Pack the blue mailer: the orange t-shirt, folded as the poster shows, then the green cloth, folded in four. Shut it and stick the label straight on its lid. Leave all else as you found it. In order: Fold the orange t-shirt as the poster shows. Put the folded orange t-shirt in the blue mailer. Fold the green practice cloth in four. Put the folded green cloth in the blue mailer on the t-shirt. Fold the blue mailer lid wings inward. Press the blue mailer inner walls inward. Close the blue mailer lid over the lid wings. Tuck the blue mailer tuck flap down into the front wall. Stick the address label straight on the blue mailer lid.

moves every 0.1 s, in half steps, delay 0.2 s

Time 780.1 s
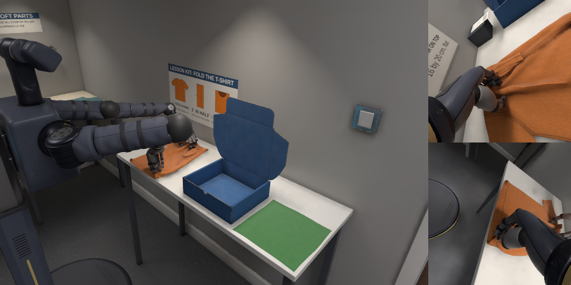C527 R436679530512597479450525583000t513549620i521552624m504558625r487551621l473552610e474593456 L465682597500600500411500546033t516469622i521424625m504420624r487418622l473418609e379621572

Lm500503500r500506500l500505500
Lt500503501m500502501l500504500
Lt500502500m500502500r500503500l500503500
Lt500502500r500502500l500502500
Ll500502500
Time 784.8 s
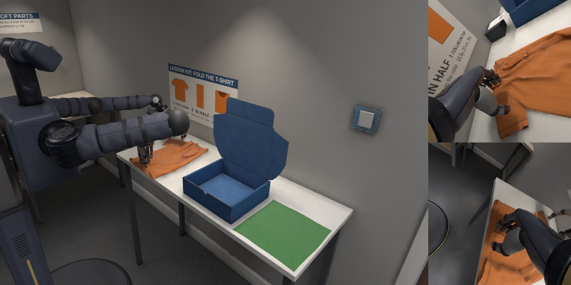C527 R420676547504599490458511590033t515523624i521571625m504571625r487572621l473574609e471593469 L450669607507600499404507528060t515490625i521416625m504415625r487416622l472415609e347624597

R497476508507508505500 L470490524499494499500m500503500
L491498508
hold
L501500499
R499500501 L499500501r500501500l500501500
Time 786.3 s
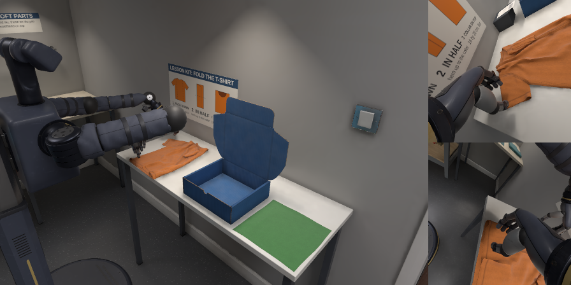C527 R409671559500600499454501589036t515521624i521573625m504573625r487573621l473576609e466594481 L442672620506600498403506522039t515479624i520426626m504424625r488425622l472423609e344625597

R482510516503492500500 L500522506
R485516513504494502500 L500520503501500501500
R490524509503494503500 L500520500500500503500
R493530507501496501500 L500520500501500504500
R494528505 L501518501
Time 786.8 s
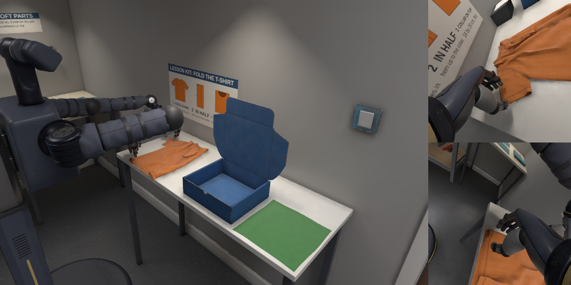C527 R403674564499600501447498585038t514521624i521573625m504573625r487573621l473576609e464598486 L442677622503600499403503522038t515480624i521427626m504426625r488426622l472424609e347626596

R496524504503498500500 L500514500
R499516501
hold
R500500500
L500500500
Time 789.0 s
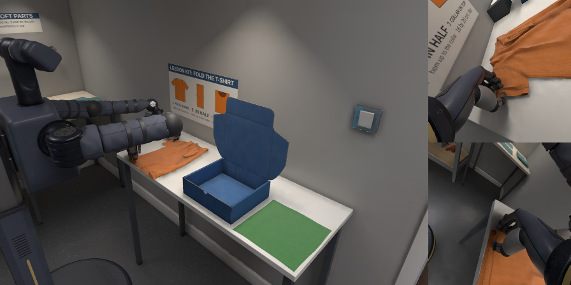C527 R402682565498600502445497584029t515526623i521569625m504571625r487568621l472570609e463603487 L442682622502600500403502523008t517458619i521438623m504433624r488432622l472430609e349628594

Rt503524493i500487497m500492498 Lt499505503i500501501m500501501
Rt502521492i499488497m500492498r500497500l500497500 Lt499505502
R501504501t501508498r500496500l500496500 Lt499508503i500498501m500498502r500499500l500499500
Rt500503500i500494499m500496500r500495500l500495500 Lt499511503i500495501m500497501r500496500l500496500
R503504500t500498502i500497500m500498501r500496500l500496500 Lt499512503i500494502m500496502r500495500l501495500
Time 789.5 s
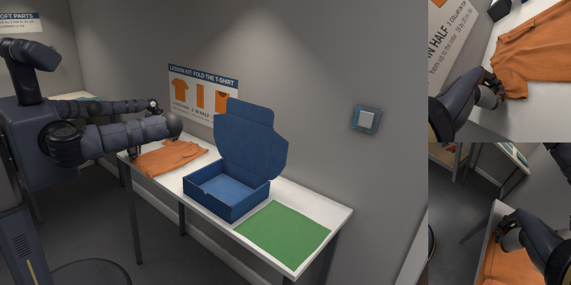C527 R402683565498600502445497584001t516546618i521560623m504563623r487565621l472567609e463604487 L442682622502600500403502523006t516460621i521440624m504438624r488439622l472436609e349628594

R503506500t500495502i500498500r500496500l500496500 Lt499511502i500493501
Rt499493503i500499501l500497500 Lt499510502i500494501m500497501
R503508500t499493503i500500501m500500501r500497500 Lt500509502i500495501
Rt499493503i500501501 Lm500497501
Rr500499500 Lt500501500i500499500m500500501r500505500l500505500
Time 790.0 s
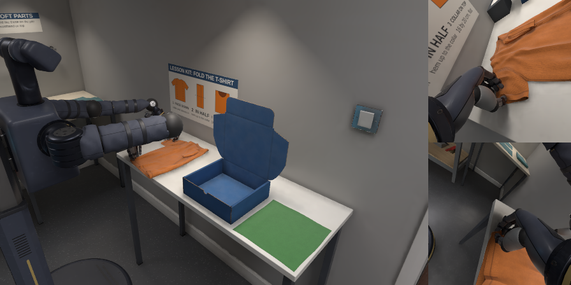C527 R402682565498600503445496584003t516542621i521559624m504561624r487559622l472561609e463604487 L442682622502600500403502522021t515470624i521434625m504434625r488434622l473431609e349628594

R503508497t499492502i500503500m500501500r500503500l500502500 L497512503t501491498i500505499m500503499
Rt499490503i500504501m500502501r500506500l500505500 Lt502483495i500509497m500505498
Rt499489503i500504501r500506500l500506500 Lt502479493i500511497m500506498
Rt500494502i500501500m500500501r500497500l500497500 Lt503477490i500512496m500507498l500501500
R503508497t500499500i500497499m500498499 Lt502482492i499510497r500501500l500501500
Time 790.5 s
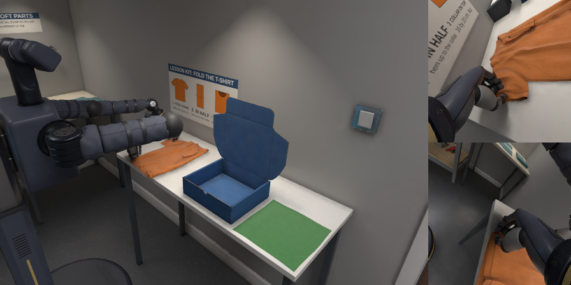C527 R402682565498600503445496584008t515539622i521562625m504563625r487562622l472564609e464604487 L442682622502600500403502523004t516458620i521440623m504438623r488438622l473436609e349628594

Rt500503500i500495499m500497499 Lm500505499r500502500l500502500
Lt502486494l500502500
R504506499t501508498i500495499m500497499 L499510501t502483492i500513496m500506499r500503500l500503500
Rt502516493i500490496m500494498r500499500l500499500
R503508500t502514494i500491497r500498500 Lt502484492i500512496r500502500l500502500
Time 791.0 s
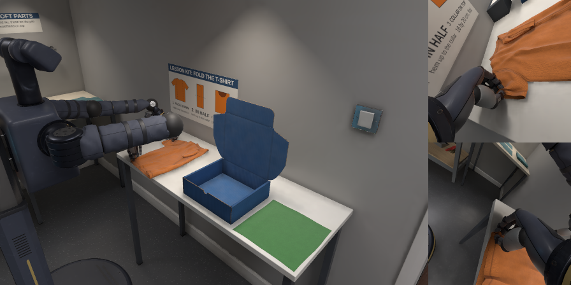C527 R403682564498600502445497584002t516542622i521558624m504560625r487557621l472559609e464604487 L442682622502600500403502523000t516456620i520440624m504441624r488441622l473439609e349628594

Rt501511496i500492498m500496499l500499500 Lt502485494i500511497r500502500l500502500
Rt501508497i499493498 Lt501487495i500510497m501504499
Rt500506498i499494498r500499500l500498500 Lt501489496
R501508499t501511496i499491497m501496499r500498500 Lt502483492i499513496m501506498r500502500l500501500
hold
R503508497t502519491i499487495m501493497 Lt502478489i499516494m500507497
R503510497t503524487i499484493m500492496l501499500 Lt503476488i499517494m500508497l500501500
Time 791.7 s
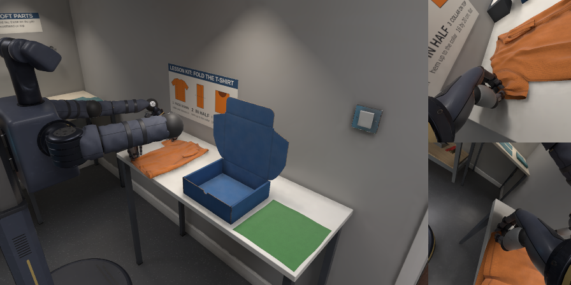C527 R403682564498600503445496584000t516544621i521557625m504558625r487554622l472556609e464604486 L442682622502600500403502522000t517456621i521440625m504442624r488445622l472442609e349628594

Rt503524487i499483493m500491496
Lt503476487i499518493r500501500l500501500
R504508499t504524487 Lt503475487m501509497l500502500
Ri501482493r500499500l500499500 Li499519493
R503510500t504524487 Lr500501500
Rm501491496 Lm500509496
Lt503474486r500501500
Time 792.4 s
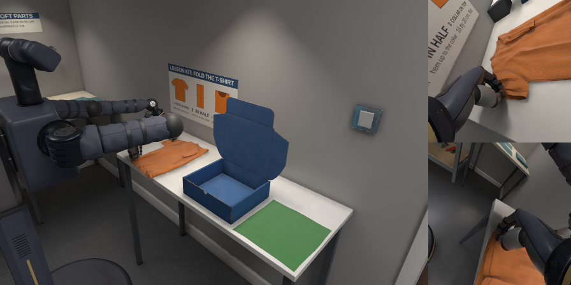C527 R403682564498600503445496584000t517547621i523557625m504557624r487553622l473555609e464604486 L442682622503600500403503523000t516455622i520440625m505443625r488446622l472445609e349628594

Rr500499500 Li501520492l500501500
Lr500501500
hold
Lm500509496
hold
Lt501474486
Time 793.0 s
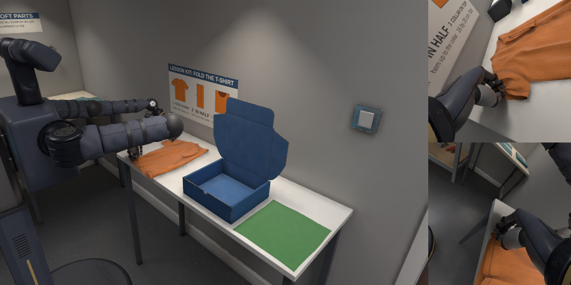C527 R403682564498600503445496584000t517547620i524556625m505557624r487552621l473555609e464604486 L442682622503600500403503522000t519455622i524441626m504445624r488448622l472446609e349628594

Lr500501500
L497512500500500503500
R501506499 L499508499l500501500
R500502497 L499500499500498503500t501474486
R502498496500500500500l500499500 L501490499500496503500
R502492496501500501500t503522488 L503482497t501474486
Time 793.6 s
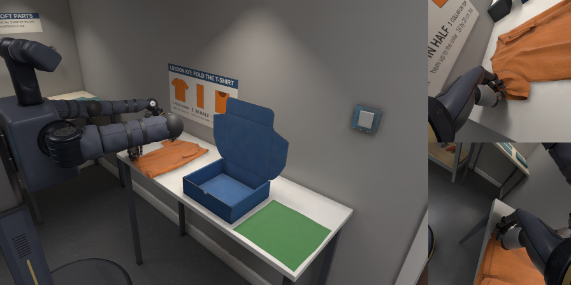C527 R403682564498600503445497584000t516548620i524557625m505557625r487552621l473555609e464604486 L442682622502600499402502522000t519454622i524440626m503447624r488449622l472447609e348628595

R503488497503500503500i496483492m500491496 L504474496501498501500m501506497
R504486496 L506472492501496501500i495521491
R505484493503500500500 L509470489500496503500r500501500
R505484493504500502500i495483493 L513470488500496503500m501507497
R506484492 L518468484501496501500t502475486
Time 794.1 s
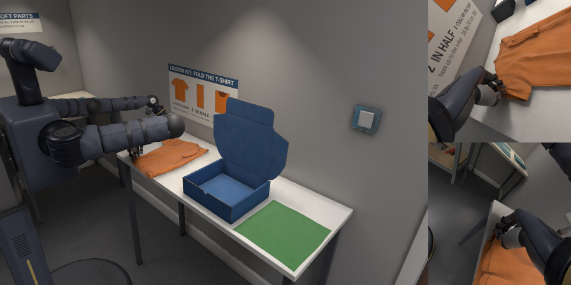C527 R404679563497600505445494584000t515550619i525556625m504557625r487552621l473554609e466602483 L443675620500600500402500518000t518453622i521440626m504447624r488449622l472447609e348625596

R510484491503500503500 L519470480500496500500
R511484488504500502500t505520489i499481492m501490496r500499500l500499500 L522470477499496501500
R512484486504500502500 L525472474500494503500
R513486485503500503500 L528474472500494503500
R515488484503500503500t504521488m501489495 L530476467501494501500
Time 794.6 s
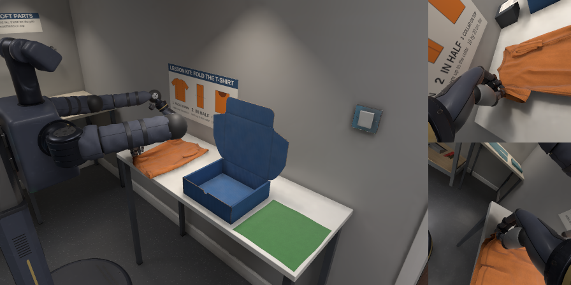C527 R407675560495600508446490583000t515550620i523556626m504557626r487551621l473553609e468601477 L449667615498600500401498514000t517453621i521439626m504447624r488449622l472447609e352620595

R518490481504500502500r500499500l500499500 L531480466501494501500
R517490480506500503500i496482492 L536482465500496500500e530482486
R518492481 L537486464499496501500
R518496481503500503500 L536492462500494503500
R518498481503500503500i498481491e509494471 L536498462501494501500
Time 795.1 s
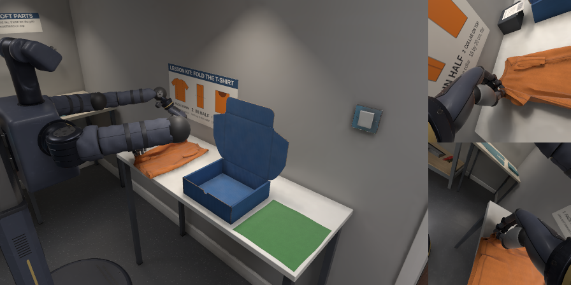C527 R411672555492599512446486583000t514550620i522556626m504557626r487550621l472552609e472600469 L459661605497600500400497509000t517453621i521439626m504447624r488449622l472447609e360616591

R518500481503500503500 L537500464501494501500
R516504482504500502500 L536506465501494501500
R514508482504500502500 L533510468500494500500
R515508484503500503500 L530516470500496500500
R513508485503500503500 L527518473501496501500
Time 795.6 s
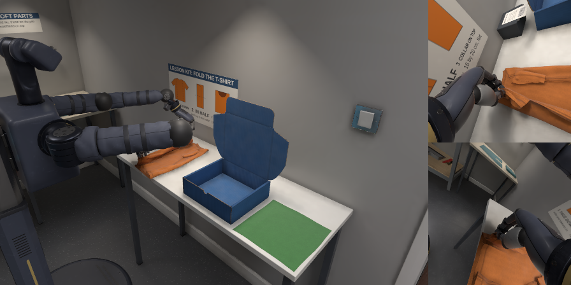C527 R416672551490598516446481582000t513550620i519557626m504557626r487550621l472552609e474600461 L468662595495600500400495503000t517453621i521439626m504447624r488449622l472447609e369615584

R511510488504500502500 L524520476500494503500
R509512489504500502500 L522522477
R509512489503500503500 L518526481500496500500e519500480
R506512492503500503500 L513526485501496501500e516496482
R506514495 L510524491501496501500e514498482
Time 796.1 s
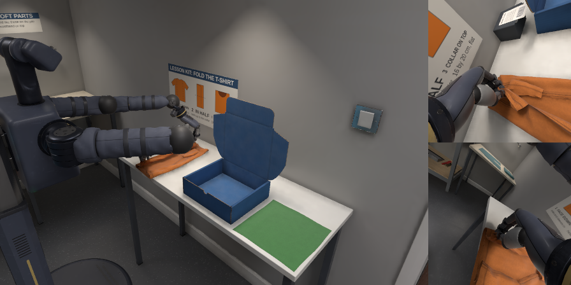C527 R419675547487597519447477582000t513550620i519557626m504557626r487550621l472552609e475603455 L475668589493600499400493499000t517453621i521439626m504447624r488449622l472447609e376616576

R504514496501500501500 L509524489500496500500e515508484
R503512497504500502500 L507524493500496500500
R502512496 L504524496500496500500
R502510496501500501500 L501520499
R500508500 L501518499501498501500
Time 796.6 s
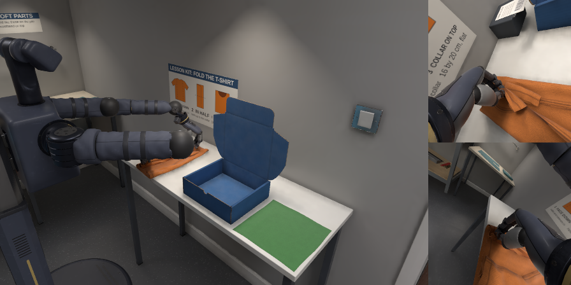C527 R420678546486597521447475581000t513550620i519557626m504557626r487550621l472552609e475606453 L477675586493600499400493495000t517453621i521439626m504447624r488449622l472447609e379618572

R500506500501500501500 L500510500
R500502500 L500504500
hold
hold
hold
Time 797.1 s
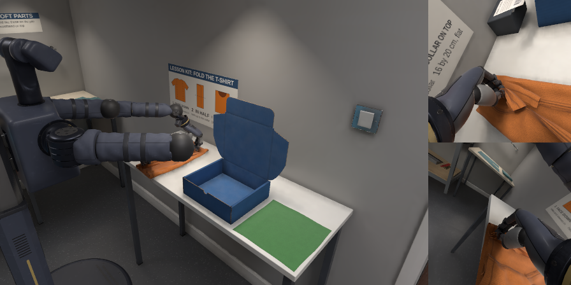C527 R420679546485596522448473581000t513550620i519557626m504557626r487550621l472552609e475608452 L477678586492600500400492494000t517453621i521439626m504447624r488449622l472447609e380619570

hold
R497500503 L496500504
R493500507 L491500508
R490500509 L488502511
R487500509 L487502512
R487500509 L487502512
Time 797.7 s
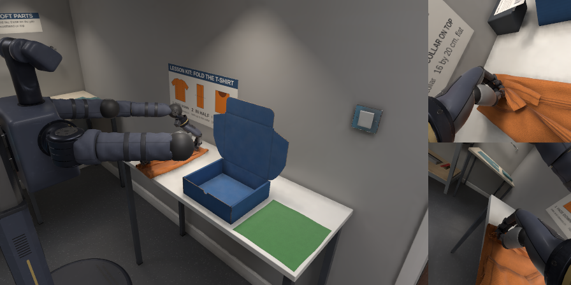C527 R419679547485596522448473581000t513550620i519557626m504557626r487550621l472552609e475607454 L476678588492600500400492494000t517453621i521439626m504447624r488449622l472447609e378619573

R487502509 L487502512
R490502509 L488502511
R491500508 L491502511
Re498496510 L496500504499500501500
L499500501
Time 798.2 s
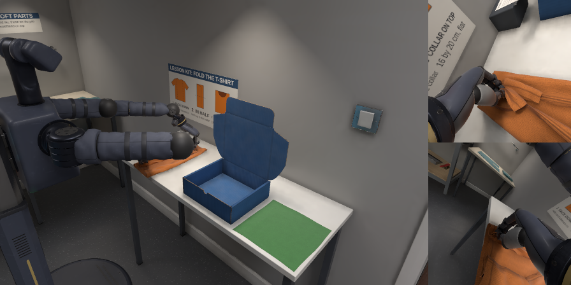C527 R416680550485596522448474581000t513550620i519557626m504557626r487550621l472552609e474609457 L473678591492600500400492494000t517453621i521439626m504447624r488449622l472447609e375620577

hold
hold
hold
R493500501 L496496501500500497500
R486500502503498500500 L490494501502500496500
R481500503 L483496502
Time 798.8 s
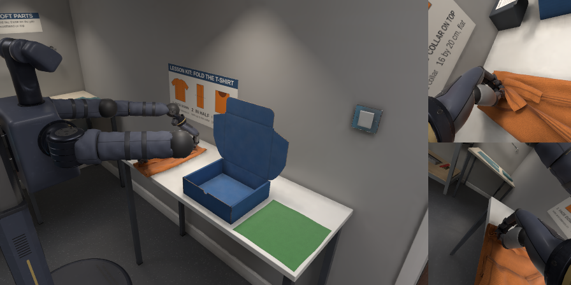C527 R416680550485596522448473581000t513550620i519557626m504557626r487550621l472552609e474608458 L472678591492600499401492494000t517453621i521439626m504447624r488449622l472447609e374620577

R480500505 L480498502
R480500505 L480500505
R480500505 L480500505
R483500505 L481500503
R486500502 L486500502e485494513
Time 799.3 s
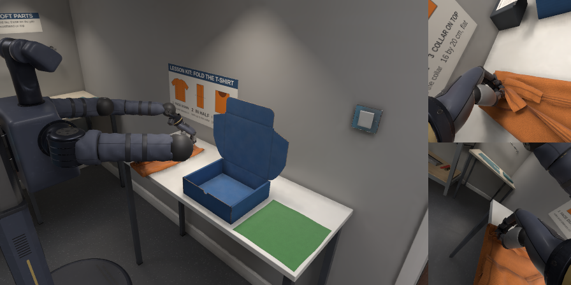C527 R411679551485596523447472580000t513550620i519557626m504557626r487550621l472552609e474613459 L468677592493600500400493494000t517453621i521439626m504447624r488449622l472447609e367621584

Rt505514494i501485494m501491496r500502500l500502500 L493500501t501483492i499518494m501505498r500498500l500499500
Rt503497501i502495498m501497498r500507500l500505500 Lt499500499i500509497m500498500r500494500l500495500
Rt502486504i502501499m501501499r500508500l500506500 Lt498511503i500502499m500495501r500493500l500493500
R501502499t502484504i501502499m500502499r500508500l500505500 L501500499t497513503m500494501r500493500
R501502499497500497500t502481504i500505500m500505500r500507500l499508500 L503500497t497515503i500497500m500492501r500493500l500493500
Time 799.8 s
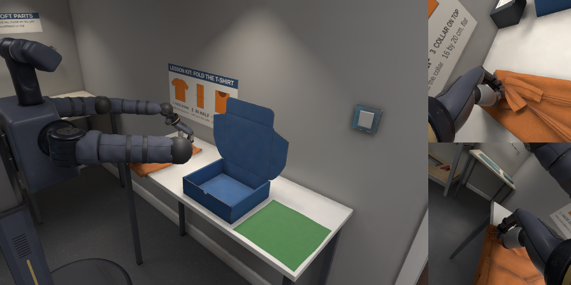C527 R409679551485596523447472580000t514549620i521557626m504558626r487554621l473555609e473614460 L465677592493600500400493494000t517455622i521440626m504446624r488446622l472444609e366620586

R501500499494500497500t501489502l500507500 L502500496t499509501i500497500m500495500
R503498497493500495500t500493500i500506500m500505500r500506500l500507500 L502500496t500506500i500494500m500494500r500494500l500493500
R504498496490500492500t500498500i500503500l501505500 L503500494t500501499i500497500m500498500r500497500l500497500
R503500494489502494500t500498500i500504500m500504500r500505500l500505500 L506500492t500503499i500495500m500496500r500495500l500495500
R505500493489502494500t500498500i500503500m500504500r500504500l500504500 L508500490
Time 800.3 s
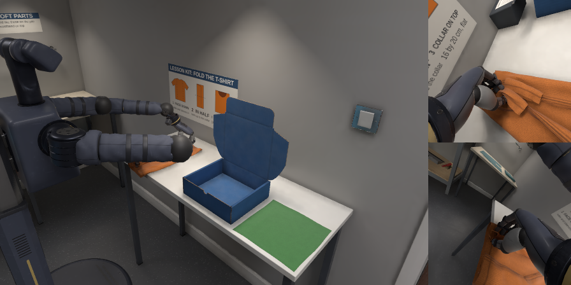C527 R410680551488597519446478581020t515529625i521563625m504563625r487564621l472565609e473612462 L466678591493600500400493494019t515471625i521437625m504436625r488437622l472434609e366620585

R510498491492502494500i500503500 L511498488t500503500i500497500m500497500r500497500
R513498488493502495500t500498500i500503500m500502500r500502500l500502500 L514498482t500503500i500497500m500497500r500498500l500498500
R515500484493502495500i500502500 L515498481i500498500m500498500
R518500484493502495500t500498500i500502500m500502500r500502500l500502500 L514498482t500502500i500498500m500498500r500498500l500498500
R516500485494502497500 L512498486
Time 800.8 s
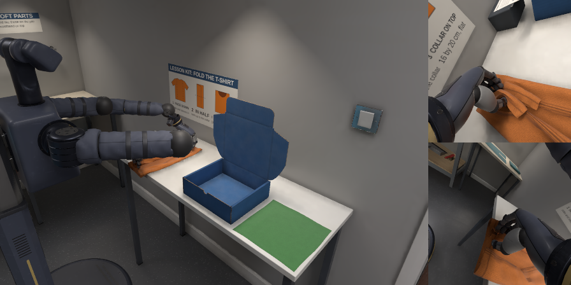C527 R412680548493599511447488584027t515526625i521568625m504568625r487568621l472570609e473608462 L469677588493600500400493494027t515474624i521432625m504432625r488432622l472430609e369620582

R513498488494502497500t500498500l500502500e503482492 L508498490t500502500i500499500m500499500r500498500l501498500
R512492489494506497500m500501500 L502492493m500499500
R509484492496508498500t500498500i500501500m500501500r500501500l500502500 L497486497i500499500m500499500l500498500
R509476495497508497500t500499500l500501500 L497476497i500499500m500499500r500499500
R509468498497510497500t500498500i500502500m500501500r500502500l500501500 L497470497t501501500i500498500m500499500r500499500
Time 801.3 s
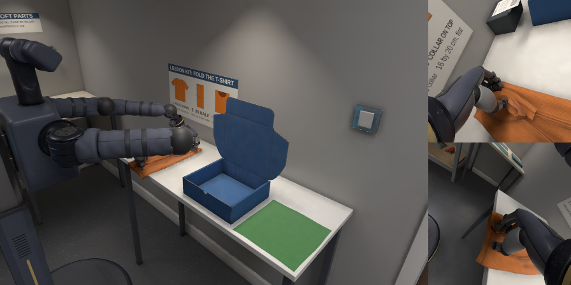C527 R416679544497600505450494586031t515524625i521570625m504570625r487570621l472572609e474605459 L471676585493600500400493494031t514476624i521431625m504430625r488430622l473428609e371619581

R511466498497510500500t500499500m500501500 L497470497m500499500l500499500
R516466499497510500500t500499500m500501500l500501500 L497472500t500502500m500499500r500499500
R527470500500514500500t500499500m500501500 L494476505499502496500
R537474502503518500500i500501500m500501500r500501500l500501500 L490480509499504493500m500499500r500499500l500499500
R553474508503520500500l500501500 L482482519500506492500
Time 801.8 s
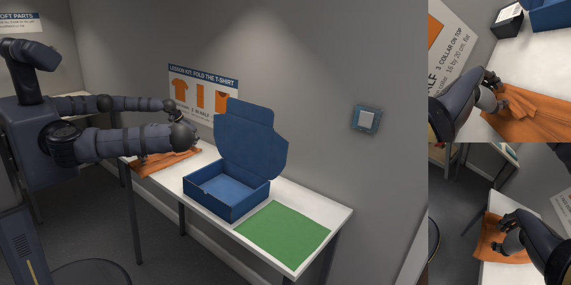C527 R420670543498600504459496591034t515522625i521572625m504571625r487572621l472574609e475600455 L470668585494600500400494495034t515478624i521428625m504429625r487428622l472426609e369616584

R564474515503520500500t500499500m500501500l500501500 L479482527500506492500i500499500m500499500r500499500l500499500e466496528
R574478519503520500500 L474484534499506490500e460496531
R578480524503520500500t500499500i500501500m500501500r500501500l500501500 L470484538499506490500t500501500i500499500m500499500l500499500
R575486526503520500500t500499500e500494492 L468488542500504492500
R570490526503518500500e500494497 L468490542500504492500i500499500r500499500
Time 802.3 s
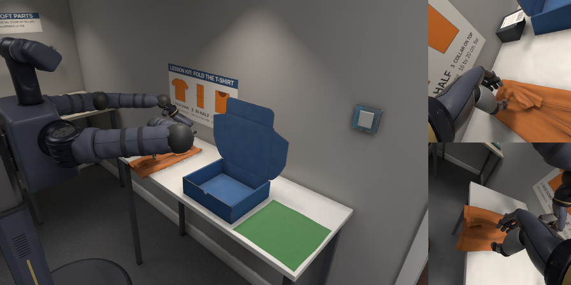C527 R438663547499600507477493597036t515521625i521572625m504573625r487573621l472575609e475598448 L465663592503600500400503500036t515478624i521428625m504428625r487427622l472425609e359615592

R561496526503516500500e500498503 L471492540498506491500
R554498527503514500500e500502508 L474496540499506493500
R552500528504512499500e499502511 L477498537500504494500
R552500528504510499500 L480502534499504496500
R550502528503510500500 L484506533
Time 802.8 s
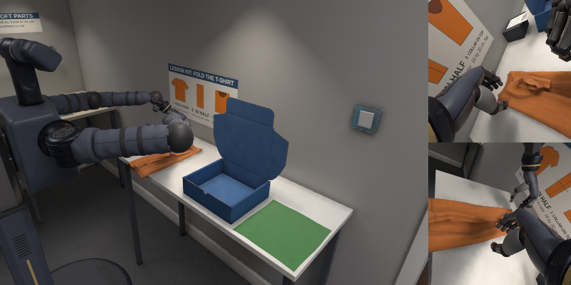C527 R455661554499600510492490599037t515521624i521573625m504573625r487574621l472575609e475598450 L457661603511599500401511505038t515479624i521427625m504427625r487426622l472425609e349618597

R548500529503512500500 L487508536500502497500
R547498531504512499500 L487508536500504497500
R541500528504510499500 L487510533500502497500
R523500517503506500500 L493508519
hold
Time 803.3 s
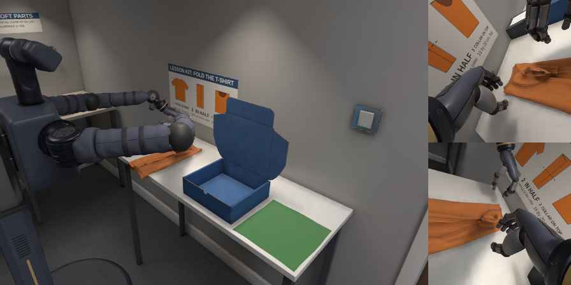C527 R469661563501599513503487599037t515521624i521573625m504573625r487574621l472575609e475600455 L453663613514599499401514508038t515479624i521427625m504427625r487426622l472425609e346620598

L499498499
R500500500 L499498499
hold
R500500503
R505500509 L507502499
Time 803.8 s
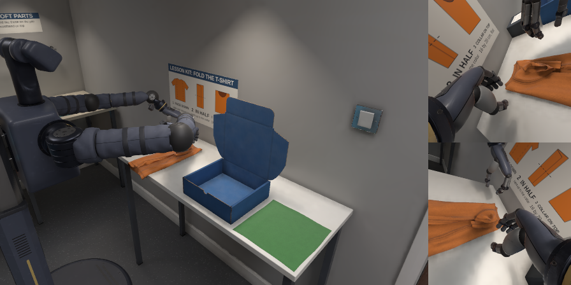C527 R471661564501599514504486599037t515521624i521573625m504573625r487574621l472575609e475600456 L453664614514599499401514508038t515479624i521427625m504427625r487426622l472425609e346621598

R510500518 L514504498500498503500
R512502525497500500500 L519504497500496503500
R516504529 L519506497500496503500
R517506533496500501500e491500541 L520508498500494503500
R515506535496500501500e490502539 L521510497501494504500
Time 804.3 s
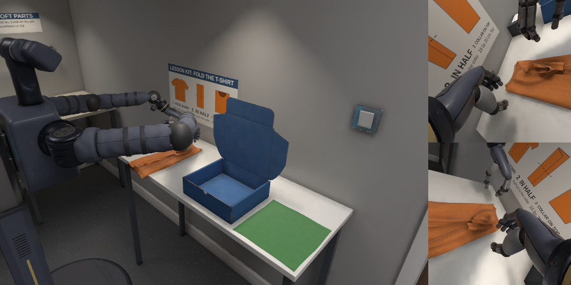C527 R473662568501599512504488599037t515521624i521573625m504573625r487574621l472575609e474601461 L456665614513599499401513506038t515479624i521427625m504427625r487426622l472425609e351620596

R517506536496500498500 L523512495501494504500
R518512535496502498500 L521514497501492504500
R518512538497500500500 L519516497500492503500
R517516536497500500500 L517516498500494503500
R515516535496500498500 L514518501501494504500
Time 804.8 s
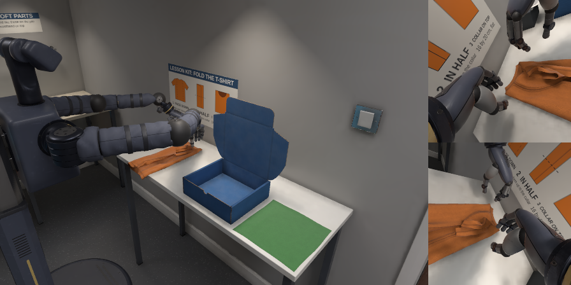C527 R478664578500600508505492600037t515521624i521573625m504573625r487574621l472575609e470605474 L462668613509600500400509499038t515479624i521427625m504427625r487426622l472425609e358620591

R517518533496500498500 L513518499501494504500
R515520535 L509518498500496503500
R513526532 L506520500
R509528524 L506520500
R506532516 L504520499
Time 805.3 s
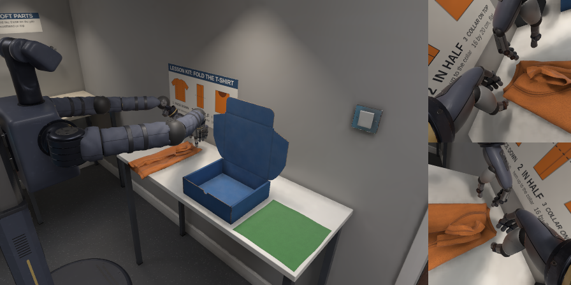C527 R482670588500600505504495600037t515521624i521573625m504573625r487574621l472575609e463611486 L465673613505600500400505495038t515479624i521427625m504427625r487426622l472425609e364621587

R502530509 L503520497
R501528504 L503518500
R500526503500500500500 L501516501
R499522501 L500514500
R500514500
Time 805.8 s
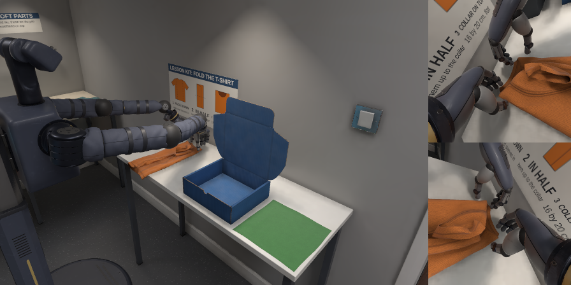C527 R483678591500600505504495600037t515521624i521573625m504573625r487574621l472575609e460617491 L466679613505600500400505495038t515479624i521427625m504427625r487426622l472425609e366623584

R500504500
hold
L500500500
hold
R500500500
R500504500 L500504500
R500510500 L499508499
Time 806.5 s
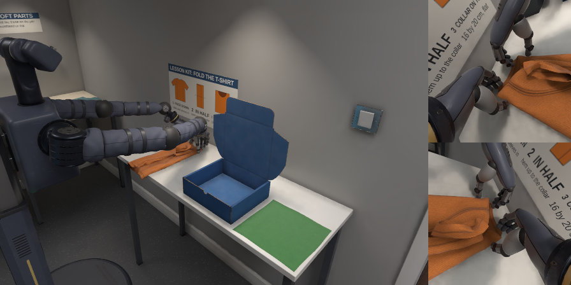C527 R483680591500600505504495600037t515521624i521573625m504573625r487574621l472575609e459618491 L466680613505600500400505495038t515479624i521427625m504427625r487426622l472425609e367624584

R500512500 L499510499
R500510500 L499510501
R499512499 L501510501
L501512501t500501501
R500510500
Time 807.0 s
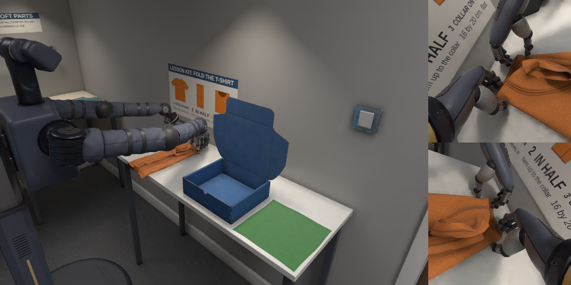C527 R484682591500600506505494600038t515521624i521573625m504573625r487574621l472575609e459619492 L466682613506600500400506495037t515479624i521427625m504427625r487426622l472425609e367625583

Rt501501500i500498500m500498500r500498500l500498500 Lt500498501i500502500m500502500r500502500l500502500
R501512501t501506499i500497499m500498499r500494500l500494500 Lt501492499i500505499m500503499r500507500l500506500
Rt502512498i499494499m500496499 L500512500t501484497i500509499m500505499
Rt502517497i499493499m500496499r500495500 Lt502480495i500510498m500506499r500506500l500505500
Rt502517496i499493499m500496499 Lt502483495i500509498m500505499r500504500l500504500
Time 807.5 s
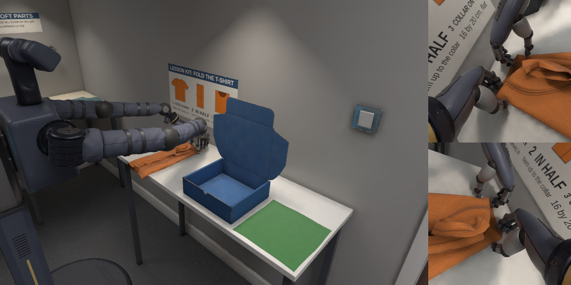C527 R483682591501600505505495600031t515524624i521570625m504571625r487569621l472571609e458619492 L466682613505600500400505495029t515474624i521431625m504430625r487432622l472429609e367625583

Rt502518494i500490498m500494499r500497500l500497500 L501506501t501491498i500506499m500505500r500504500l500505500
R499508499t501509497i500493498r500496500l500496500 L499506501t500500501i500502500r500504500
Rt500500501i500497500r500496500l500496500 L499508501t499505503i500500501m500501501r500503500l501504500
Rt499493503i500501501m500499501r500497500l501497500 Lt499506503m500501501r500504500l501503500
R501510499t499492503i500502501r500497500l501497500 L499510501t499506502i500499501l500503500
